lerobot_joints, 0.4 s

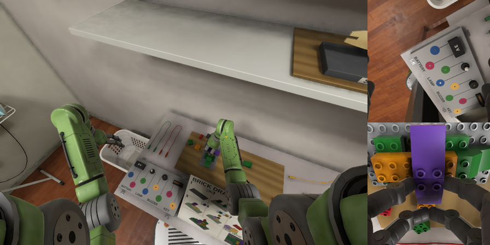R joints 3 -5 32 64 157 105 -10, 500 -177 77, 8 17 -98, -90 44 0, 25, tips 18 -20 145, 18 21 146, -18 5 141, -18 -5 140. L joints 23 -32 84 63 116 153 -145, 409 338 283, 0 0 -100, 54 -84 0, 126, tips 18 74 147, 18 -74 147, -18 -74 147, -18 74 147. Torso joints 830. Base. Camera 103 -2 907, 58 -3 -81, -5 -100 0
{"right_j1.pos": 3.2, "right_j2.pos": -4.8, "right_j3.pos": 31.8, "right_j4.pos": 63.9, "right_j5.pos": 156.9, "right_j6.pos": 104.8, "right_j7.pos": -10.1, "right_grip.pos": 20, "right_thumb_x.pos": 18.4, "right_thumb_y.pos": -19.6, "right_thumb_z.pos": 145.3, "right_index_x.pos": 18.4, "right_index_y.pos": 21.1, "right_index_z.pos": 146.0, "right_middle_x.pos": -18.4, "right_middle_y.pos": 4.9, "right_middle_z.pos": 140.6, "right_ring_x.pos": -18.4, "right_ring_y.pos": -5.1, "right_ring_z.pos": 140.5, "left_j1.pos": 23.1, "left_j2.pos": -32.0, "left_j3.pos": 84.1, "left_j4.pos": 62.8, "left_j5.pos": 115.6, "left_j6.pos": 153.2, "left_j7.pos": -145.2, "left_grip.pos": 100, "left_thumb_x.pos": 18.4, "left_thumb_y.pos": 74.0, "left_thumb_z.pos": 146.6, "left_index_x.pos": 18.4, "left_index_y.pos": -74.1, "left_index_z.pos": 146.5, "left_middle_x.pos": -18.4, "left_middle_y.pos": -74.1, "left_middle_z.pos": 146.5, "left_ring_x.pos": -18.4, "left_ring_y.pos": 74.1, "left_ring_z.pos": 146.5, "t1.pos": 830.4, "forward.pos": 0.0, "left.pos": 0.0, "turn_left.pos": 0.0}

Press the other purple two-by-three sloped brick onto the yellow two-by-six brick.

{"right_j1.pos": 3.4, "right_j2.pos": -5.1, "right_j3.pos": 31.9, "right_j4.pos": 64.2, "right_j5.pos": 157.1, "right_j6.pos": 105.0, "right_j7.pos": -10.4, "right_grip.pos": 24, "right_thumb_x.pos": 18.4, "right_thumb_y.pos": -21.9, "right_thumb_z.pos": 145.4, "right_index_x.pos": 18.4, "right_index_y.pos": 24.6, "right_index_z.pos": 146.4, "right_middle_x.pos": -18.4, "right_middle_y.pos": 7.4, "right_middle_z.pos": 141.6, "right_ring_x.pos": -18.4, "right_ring_y.pos": -7.6, "right_ring_z.pos": 141.4, "left_j1.pos": 23.2, "left_j2.pos": -32.3, "left_j3.pos": 84.3, "left_j4.pos": 62.8, "left_j5.pos": 115.5, "left_j6.pos": 153.3, "left_j7.pos": -145.3, "left_grip.pos": 100, "left_thumb_x.pos": 18.4, "left_thumb_y.pos": 74.0, "left_thumb_z.pos": 146.6, "left_index_x.pos": 18.4, "left_index_y.pos": -74.1, "left_index_z.pos": 146.5, "left_middle_x.pos": -18.4, "left_middle_y.pos": -74.1, "left_middle_z.pos": 146.5, "left_ring_x.pos": -18.4, "left_ring_y.pos": 74.1, "left_ring_z.pos": 146.5, "t1.pos": 830.3, "forward.pos": 0.1, "left.pos": 0.0, "turn_left.pos": 0.0}
